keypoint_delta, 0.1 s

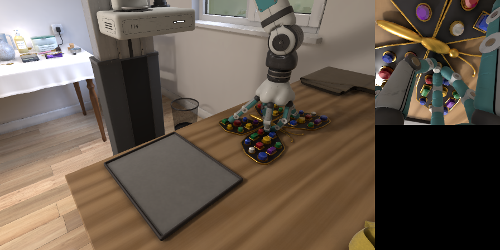R 244 362 589, 0 100 0, 11 0 -99, 12, tips 0 -15 147, 107 -35 135, 9 10 147, -8 11 146, -110 -35 132. Camera 385, -1 52 86, 100 2 0

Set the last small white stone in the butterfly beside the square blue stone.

R500500500500501496499501505i501500500m500500499r500499500l500500500
